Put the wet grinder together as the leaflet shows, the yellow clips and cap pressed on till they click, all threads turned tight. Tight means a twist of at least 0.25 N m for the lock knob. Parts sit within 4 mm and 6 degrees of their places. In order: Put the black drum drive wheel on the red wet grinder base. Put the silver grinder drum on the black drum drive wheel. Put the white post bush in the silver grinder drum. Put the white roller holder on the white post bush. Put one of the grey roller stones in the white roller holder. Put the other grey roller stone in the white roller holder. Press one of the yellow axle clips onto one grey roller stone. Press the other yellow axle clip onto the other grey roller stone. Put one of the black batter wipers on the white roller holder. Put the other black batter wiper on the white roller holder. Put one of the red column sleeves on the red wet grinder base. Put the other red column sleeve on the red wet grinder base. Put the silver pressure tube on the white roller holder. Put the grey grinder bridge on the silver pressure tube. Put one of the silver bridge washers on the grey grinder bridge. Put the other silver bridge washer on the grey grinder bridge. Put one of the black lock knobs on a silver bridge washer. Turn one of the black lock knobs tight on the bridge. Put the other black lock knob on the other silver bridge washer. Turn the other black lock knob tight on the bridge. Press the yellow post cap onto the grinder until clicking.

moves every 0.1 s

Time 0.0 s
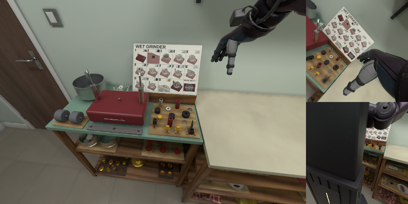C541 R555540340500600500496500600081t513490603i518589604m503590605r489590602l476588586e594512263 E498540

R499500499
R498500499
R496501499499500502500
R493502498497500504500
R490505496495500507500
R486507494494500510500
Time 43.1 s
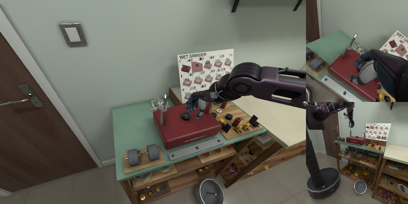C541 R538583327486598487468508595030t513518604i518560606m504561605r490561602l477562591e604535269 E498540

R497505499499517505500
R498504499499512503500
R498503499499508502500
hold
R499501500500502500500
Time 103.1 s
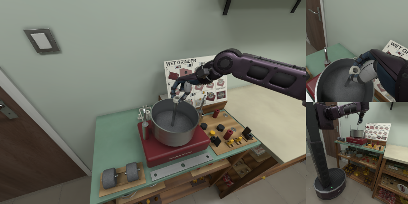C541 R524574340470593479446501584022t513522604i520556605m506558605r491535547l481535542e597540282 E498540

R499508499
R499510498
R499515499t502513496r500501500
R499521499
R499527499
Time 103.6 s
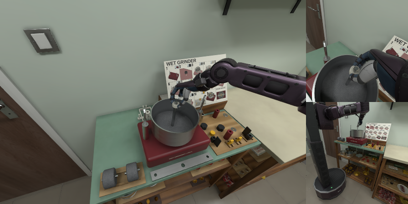C541 R524582339470593479446501584022t514522604i520556605m506557605r491536547l481535542e597543282 E498540

R499533499
R499539500
R499542500
R499542499
R499538499
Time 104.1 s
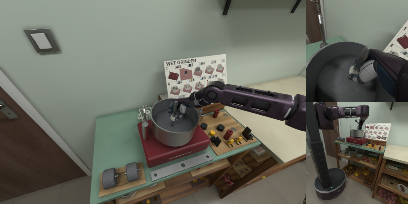C541 R524602339470593479446502584022t514522604i520556605m506557605r491536547l481535542e598551284 E498540

R499532499
R499526499
R499517499
R499511499t500512497e499502500
R499505499e500500500
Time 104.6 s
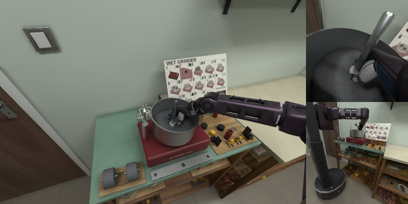C541 R524611340470593479446501584022t514522604i520556605m506557604r491536547l481535542e597554285 E498540

Re501500499
hold
hold
hold
R500499498
R500499497
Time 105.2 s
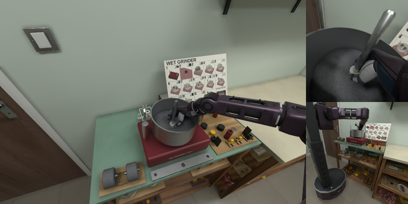C541 R524612339470593479446501584022t513522604i520556605m506558605r491536547l481535542e597555285 E498540

R501500496
R501500496
hold
R500500496500500500500
hold
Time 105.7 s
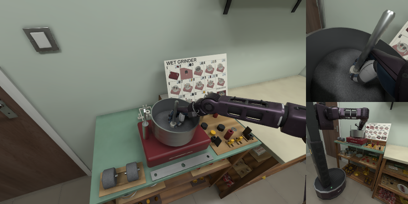C541 R524612339470593480446501584022t513523604i520557606m506559605r491536547l481535542e598555284 E498540

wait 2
R500499498t500505499i500496499m499496499
R499498499t501500500i500499500m500499500
R499498500t500498500i500502500m500502500
R498497500t500496500i499504500m501504500
R498492500t500491500i499509500m500508500r500500501l500500501
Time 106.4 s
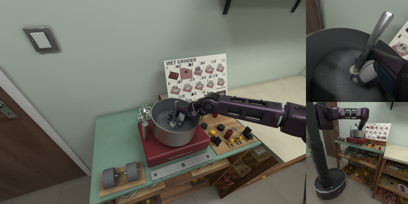C541 R524611339470593480446501584027t513521604i520560606m506561605r491536547l481535542e598555284 E498540

R498485500m500506500r500497503l500499502
R499475499t500494500i500504499m500503500r500499504l501498505
R499465499r500499503l501499503
R499453499r500500505e502479494
R499446499l500500501
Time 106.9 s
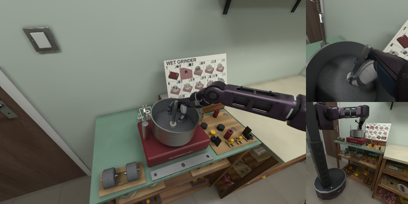C541 R524600339470593480446501584041t513513604i520566605m506567605r491534551l482533546e598549283 E498540

R499446499r500500504
R499450499r500500502l500500501
R499459499500500500500l500500501
R498467499l500500501
R498476499l500500501
